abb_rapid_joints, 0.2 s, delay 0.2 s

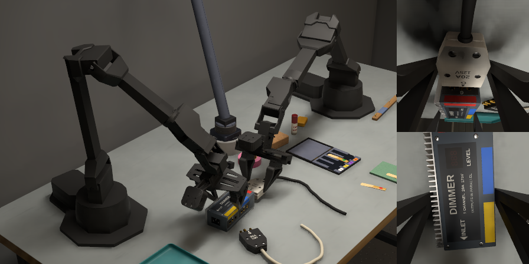R joints 38 -5 136 27 41 95, 259 -241 45, -3 35 -94, 97 22 5, 65. L joints 73 41 69 2 46 -5, 233 -113 27, 10 -40 -91, 97 23 1, 49. Camera 1216 -1137 942, -67 57 -47, 66 75 -3
T_ROB_R: MoveAbsJ [37.6,-5.1,136.1,27.1,40.8,94.8], vmax, fine, tool0;
T_ROB_R: g_MoveTo 65.1;
T_ROB_L: MoveAbsJ [73.0,41.1,68.7,1.7,45.9,-4.9], vmax, fine, tool0;
T_ROB_L: g_MoveTo 49.0;

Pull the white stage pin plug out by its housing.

T_ROB_R: g_MoveTo 58.5;
T_ROB_L: MoveAbsJ [73.0,39.1,73.3,1.8,43.5,-5.1], vmax, fine, tool0;
T_ROB_L: g_MoveTo 39.0;
